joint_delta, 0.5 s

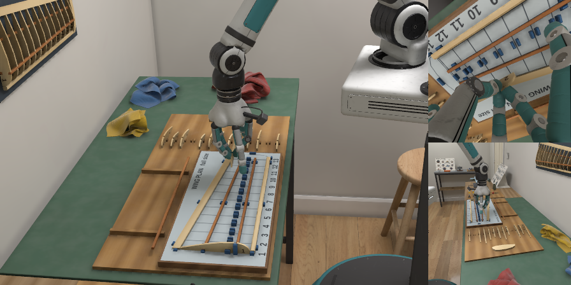R joints -42 30 115 0 36 24, 415 317 93, 0 -1 -100, 95 31 0, 2, tips 0 -8 146, 89 -29 145, 7 8 147, -6 7 147, -99 -32 141. Torso joints 717. Base. Camera -86 1622 840, 34 -82 -46, -93 -36 -5

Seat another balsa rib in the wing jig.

R402544422502535332498t500507495i500500500m494493495r507493495l499500499 B500500500
